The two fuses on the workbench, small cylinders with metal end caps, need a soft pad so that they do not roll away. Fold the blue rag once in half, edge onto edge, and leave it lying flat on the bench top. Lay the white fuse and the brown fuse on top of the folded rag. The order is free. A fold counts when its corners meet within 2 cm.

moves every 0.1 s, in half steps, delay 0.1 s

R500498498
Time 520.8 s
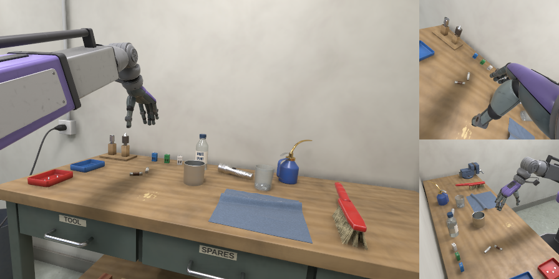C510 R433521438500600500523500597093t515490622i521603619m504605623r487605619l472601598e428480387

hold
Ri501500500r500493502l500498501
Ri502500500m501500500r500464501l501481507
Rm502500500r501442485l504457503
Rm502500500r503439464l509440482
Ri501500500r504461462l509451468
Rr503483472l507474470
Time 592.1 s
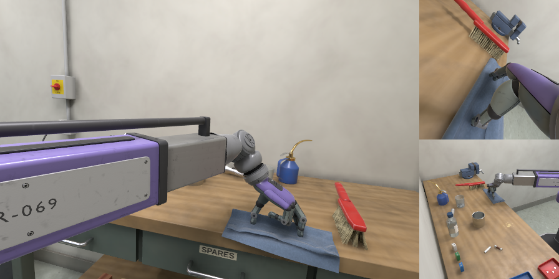C510 R542576376502600504596499471093t516489622i524604619m507605623r491531579l482532571e496526358

R492500468500490500500
R496500481
hold
Rm499500500
hold
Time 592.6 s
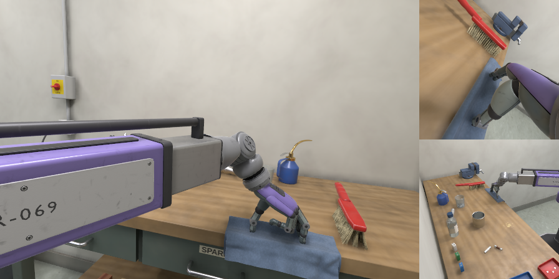C510 R541576371501600504597500477093t515490622i524604619m507605623r491531579l482532571e495526353

hold
hold
hold
hold
hold
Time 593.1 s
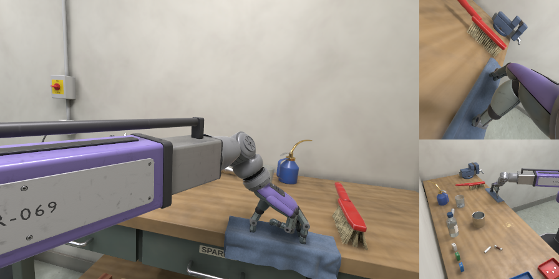C510 R541576370501600504597500477093t515490622i524604619m506605623r491531579l482532571e495526353

hold
hold
Rt499501501m500500501
hold
hold
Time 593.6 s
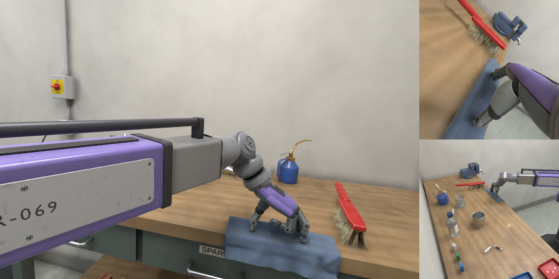C510 R541576370501600504597500477093t515490622i524604619m506605623r491531579l482532571e495526353

Rt500501500
Rm501500500
Rm501500499
hold
hold
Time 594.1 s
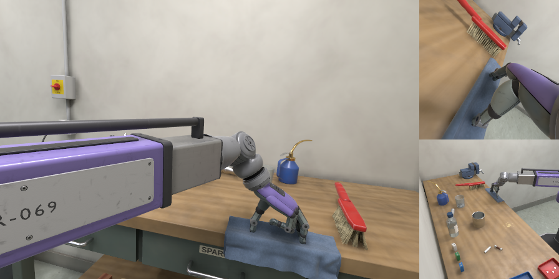C510 R541576370501600504597499477093t515490622i524604619m507605623r491531579l482532571e495526353

hold
hold
hold
R502500513t500501500m499500500
R505500527
R508500542
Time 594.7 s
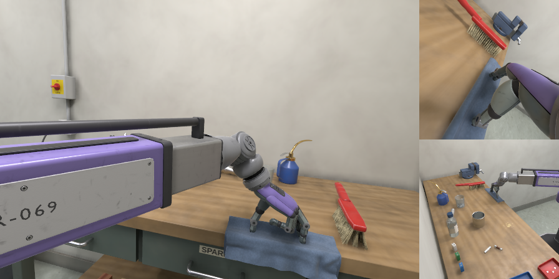C510 R541576372501600504597500477093t514490622i524604619m506605623r491531579l482532571e496526355

R508500552
R506500556t501500500
R503500558
R499500557
R497500557
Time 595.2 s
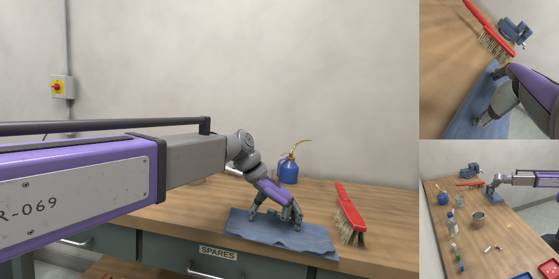C510 R543576386501600503597500477093t514490622i524604619m506605623r491531579l482532571e498526369

R496498552m501500501
R495498550
R496500540t502500500
R497500528
R497500516m500499500
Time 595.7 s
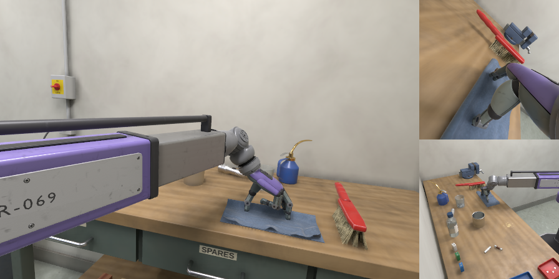C510 R542576398502600503597499477093t515490622i524604619m506606623r491531579l482532571e498526380

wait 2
Rm500499499
hold
Rt500499500
R500492498
R501478496
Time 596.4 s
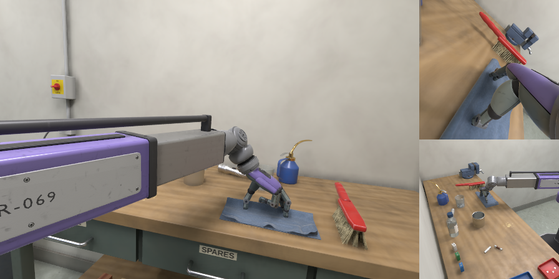C510 R541576400501600504597500477093t515490622i524604619m506605622r491531579l482532571e498526380

R510470488504500501500
R526472470507502505500m500500501
R539478456510504510500
R544484451514506513500
R539492455512504510500
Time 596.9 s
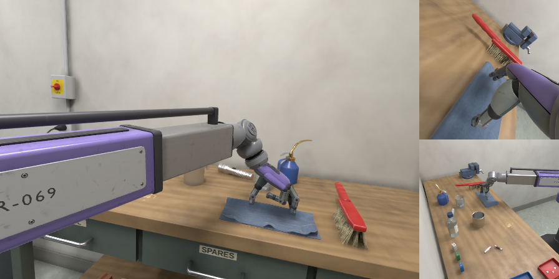C510 R547570394496599509597506475093t515489622i524604619m506605623r491531579l482532571e506519372

R532502461509504508500
R520510471505502505500
R510516481
R503514482
R502506478
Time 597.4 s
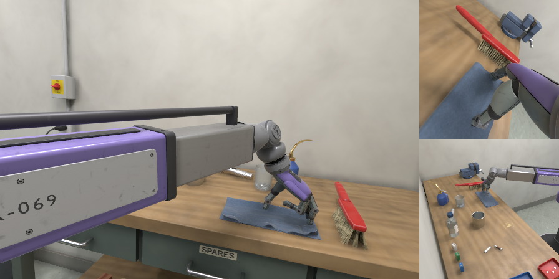C510 R553572386491598515596513474093t515489622i524604619m506605623r491531579l482532571e512521364

R499500471
R498500467
R498500465
R500500465
R500498467
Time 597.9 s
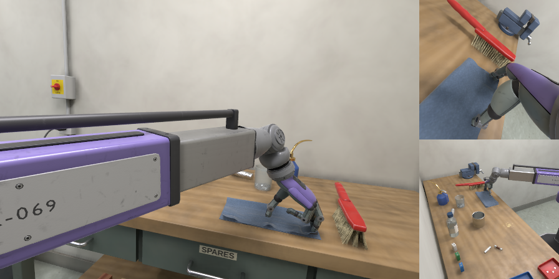C510 R553573379491598515596513474093t515489622i524604619m506605623r491531579l482532571e511521357

R499498473
R500490480
R499476485
R493462497498496500500
R480454510498488498500
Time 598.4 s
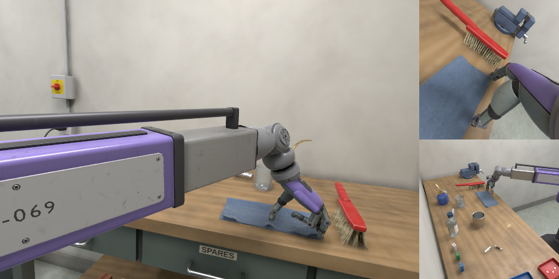C510 R553570373491598515596512474093t515489622i524604619m506605623r491531579l482532571e511518353

R467456524496480497500
R456464537493474497500
R453470542493470497500
R456476538494470497500
R461478533494474497500
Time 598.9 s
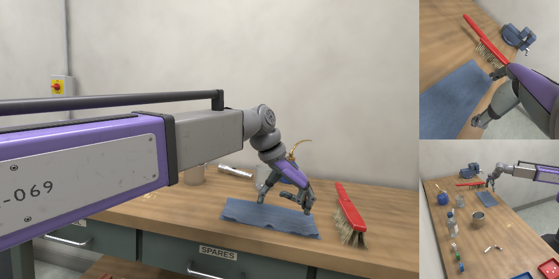C510 R544560381492599508599509494093t515489622i524604619m506605623r491531579l482532571e502511357

R466482528496478499500
R473484523496482499500
R480488519498486500500
R486492512498492500500
R493496503
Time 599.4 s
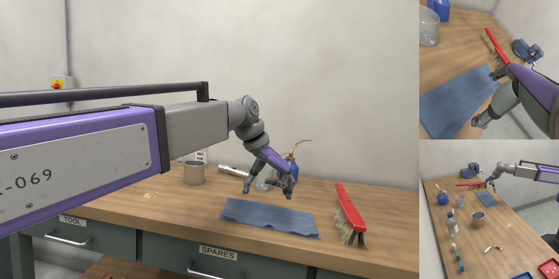C510 R536556388492600503599507511093t515489622i524604619m506605623r491531579l482532571e496508361

hold
hold
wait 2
R502500498
hold
hold
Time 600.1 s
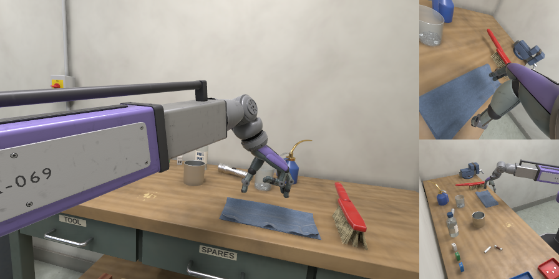C510 R536556388492600503599507511093t515489622i524604619m506605623r491531579l482532571e497508361

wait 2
Ri498500500m499488501
Ri495500500m498458493
Ri493500499m499444480
Ri494500499m501449469
Rm503472474
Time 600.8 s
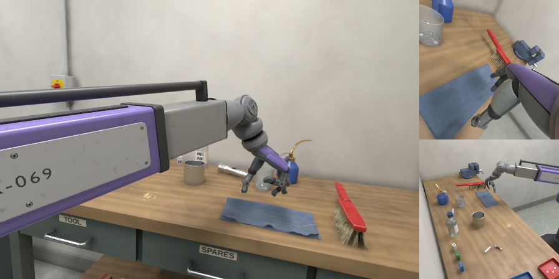C510 R536556388492600503599507511072t515489622i517604619m504549606r491531579l482532571e497508361

hold
Rm500495492
Rm500497494
R493494505t500504500i500497501
R479488514502498498500t500508500i500494502
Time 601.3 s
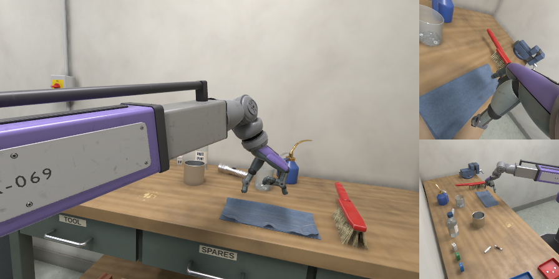C510 R536556388492600503599507511065t515490622i516603619m506536588r491531579l482532571e496508361

R464482528t499510500i499491503m500500499
R450474539t499511500i499490502
R440470550502498500500t500511500i500490502
R428470558504498501500t500511500i500490502
R421474562504498501500t500510500
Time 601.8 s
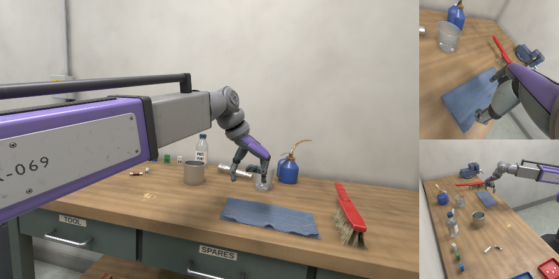C510 R522550399493600505599506513041t515506622i515589622m506536587r491531579l482532571e485503369

R418480566504498499500t500508500i500493501
R418488568t500506500i500492500
R418494568504496501500t500505500i500490500
R418496566504496501500t500504500i500490500
R416496566t500505500i500490500
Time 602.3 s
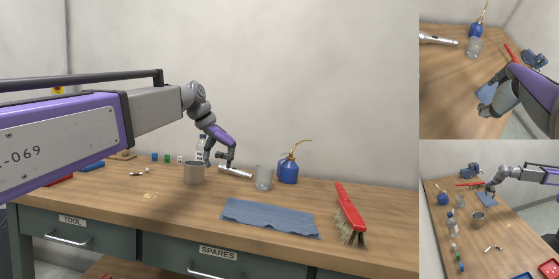C510 R501547417494600507599505515024t515517622i515575623m506536587r491531579l482532571e467501383

R416494567504498501500t500506500i500496500
R418496568504496501500t500507500i500496500
R420498566504496501500t500507500
R418498566504498499500t500500499i500494499m500500499r500500499l501500500
R416500567504498499500t501505498i501490498m500499497r500499496l501500498
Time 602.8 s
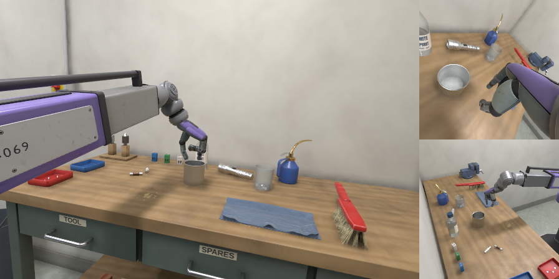C510 R479547435495599510598504517012t515525622i515568623m506536587r492532579l482532571e449501397

R416502567504498501500t500502500i499500500m500501500r500500499l501500500
R420502566504498501500t500504500i500499500m500500501
R418502566506496501500t501508498i501495499m500499497r500499497l501500498
R418504566t501513496i502487497r500499496l501499496
R418506566504498501500t499498501i499505501m500500501r500500501l500501501
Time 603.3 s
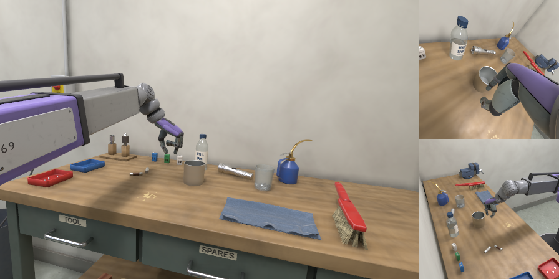C510 R457548453495599513598503519000t516533620i517558621m506535584r492531575l482532567e431502413

R423510563504498499500
R428516558t499492503l500501502
R437520551504498501500l500500502
R444522546
R454520538504498501500
